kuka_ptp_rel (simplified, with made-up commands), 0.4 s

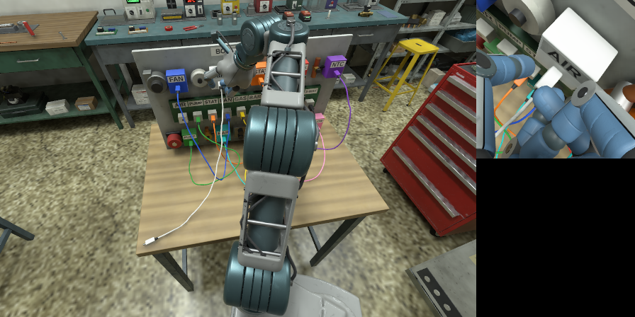R joints -69 70 22 66 -45 52 117, 637 313 318, 48 43 -77, 37 -89 -26, 7, tips 0 -41 157, -23 0 98, 0 -15 134, -1 0 151. Torso joints 590. Base. Head 9 50. Camera 17 175 698, 64 10 -76, 15 -99 0

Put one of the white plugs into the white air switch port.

PTP_REL {A1 1.93, A2 -1.55, A3 -1.56, A4 -0.56, A5 -2.38, A6 1.43, A7 2.52}
GRIP(10.0)
